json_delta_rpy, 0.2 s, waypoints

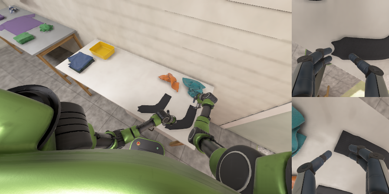R 594 -370 862, -7 -2 -100, -97 -24 7, 42, tips 0 -30 146, 12 29 146, -12 29 146. L 349 -137 862, 2 -6 -100, 27 -96 7, 42, tips 0 30 146, 12 -29 147, -12 -28 146. Base. Camera 97 13 1745, 47 11 -88, 22 -97 0

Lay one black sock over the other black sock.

{"right": {"position": {"x": -2.0, "y": -1.5, "z": -4.1}, "thumb": {"thumb_x": 0.0, "thumb_y": 0.1, "thumb_z": -0.6}, "index": {"index_x": 0.0, "index_y": 0.4, "index_z": 0.1}, "middle": {"middle_x": 0.0, "middle_y": 0.4, "middle_z": 0.1}}, "left": {"position": {"x": -0.1, "y": -1.0, "z": -4.1}, "rotation": {"roll": -0.1, "pitch": 0.1, "yaw": 0.5}, "thumb": {"thumb_x": 0.0, "thumb_y": -0.4, "thumb_z": -0.6}, "index": {"index_x": 0.0, "index_y": -0.2, "index_z": -0.4}, "middle": {"middle_x": 0.0, "middle_y": -0.3, "middle_z": 0.1}}, "base": {"forward": -0.1, "left": 0.4, "turn_left": 0.0}}
